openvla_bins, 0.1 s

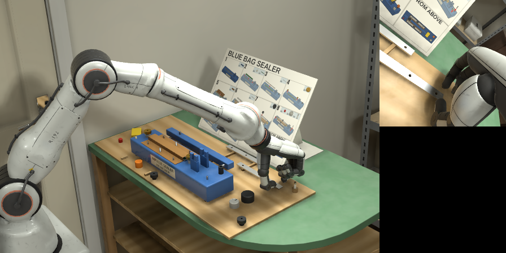R 263 173 1754, 12 92 39, 80 -32 51, 13, tips 24 43 154, 25 91 157, 9 62 105, -14 57 94, -31 56 84. Base. Camera 960, -5 -90 -44

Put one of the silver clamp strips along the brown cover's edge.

123 118 129 130 127 130 23 128 128 128 128 128 128 128 128 128 128 128 128 128 128 128 128 128 128
